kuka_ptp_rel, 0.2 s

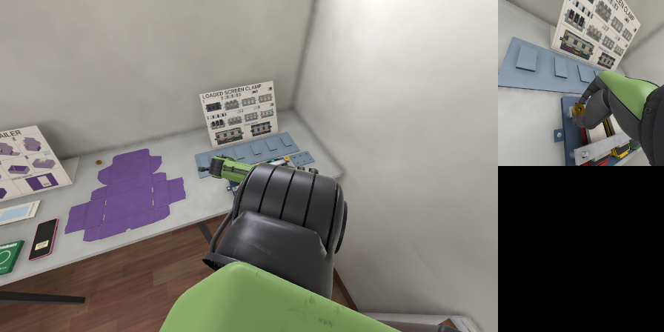R joints -8 38 85 -76 86, 356 -521 68, -5 -2 -100, 15 -99 1, 17, tips 15 25 124, 15 69 125, 6 44 74, -10 41 66. Torso joints 868. Base. Head -68 53. Camera 77 -70 815, 23 -56 -79, -93 -37 0

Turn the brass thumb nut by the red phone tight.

PTP_REL {A1 -0.05, A2 -0.01, A3 0.04, A4 0.01, A5 0.04}
GRIP(15.1)
SET_thumb({thumb_x -0.5, thumb_y 1.9, thumb_z -0.3})
SET_index({index_x 0.3, index_y -1.8, index_z -0.2})
